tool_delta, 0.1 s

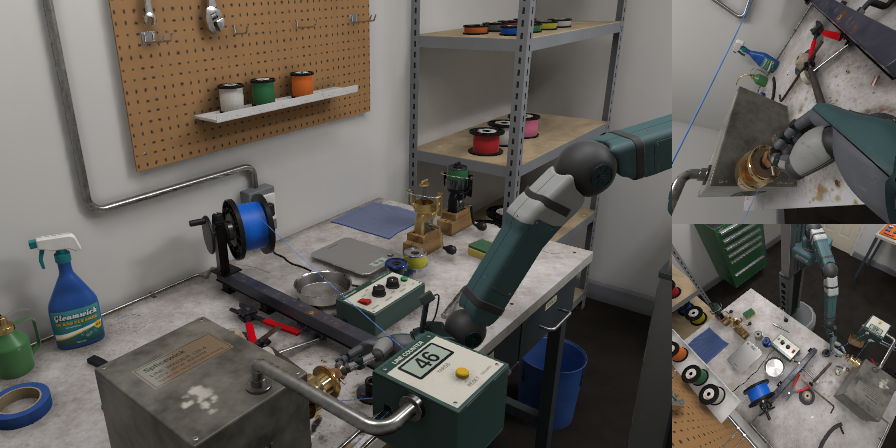R -2 625 879, -70 -6 -71, -65 46 60, 6, tips 16 37 122, 21 58 124, 4 58 124. Base. Camera 1546, -1 37 93, 100 3 0

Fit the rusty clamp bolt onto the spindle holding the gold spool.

R498501506500501503494t502517493i499489495m500494498 B500500500
